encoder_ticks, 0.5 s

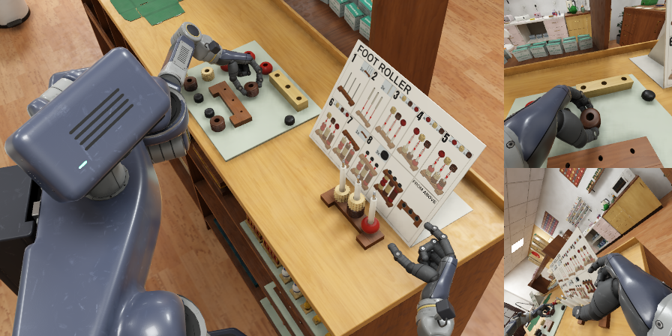R joints 28 35 -51 65 117 -58 -1, 533 30 1022, -36 93 -1, 93 36 0, 50, tips 15 3 124, 15 91 125, 6 44 75, -10 40 66, -21 39 60. L joints 96 56 -39 34 79 -80 -44, 286 687 889, 23 -44 -87, -89 -46 0, 34, tips 15 -22 124, 24 -71 125, 6 -72 125, -10 -40 61, -21 -40 55. Torso joints 631. Base. Camera 231 -490 1972, 1 63 -78, 99 -14 -10
2366,2445,1473,2785,3376,1390,2032,50,15,3,124,15,91,125,6,44,75,-10,40,66,-21,39,60,3141,2690,1601,2440,2943,1139,1545,34,15,-22,124,24,-71,125,6,-72,125,-10,-40,61,-21,-40,55,631,0,0,2048

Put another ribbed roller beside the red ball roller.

2366,2446,1473,2786,3376,1390,2033,50,15,3,124,16,91,125,6,43,75,-10,40,67,-21,39,59,3153,2674,1556,2655,2961,1015,1642,20,16,-35,121,23,-64,124,6,-65,123,-10,-41,57,-21,-40,52,630,0,0,2048
